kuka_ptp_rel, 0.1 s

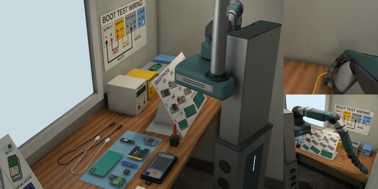R joints 65 81 70 -16 34, 383 -613 856, 39 -4 -92, -2 -100 3, 0, tips 18 38 106, 19 51 108, 6 43 65. Torso joints 835. Base. Camera -764 1199 1755, 66 -61 -45, -69 -72 -4

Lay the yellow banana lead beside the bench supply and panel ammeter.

PTP_REL {A1 -0.04, A2 -4.58, A3 5.43, A4 -0.72, A5 -3.49}
SET_thumb({thumb_x 0.1, thumb_y 1.3, thumb_z -0.7})
SET_middle({middle_x 0.0, middle_y 0.5, middle_z -0.9})
